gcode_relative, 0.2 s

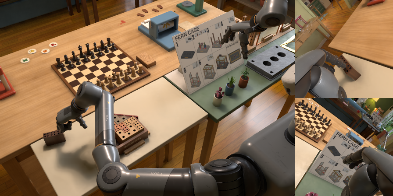R 462 -197 1138, 1 0 -100, 100 -8 1, 96, tips 17 -13 122, 29 106 123, 6 107 125, -18 107 121. L 663 454 889, -1 -1 -100, -42 -91 1, 62, tips 17 7 124, 28 -99 126, 6 -44 75, -13 -40 67. Base. Camera -105 571 1761, 60 -38 -71, -55 -84 -1

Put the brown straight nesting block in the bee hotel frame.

T2 G91 G1 X18.7 Y39.2 Z-2.6 A0.1 B0.0 C9.0 S61.7
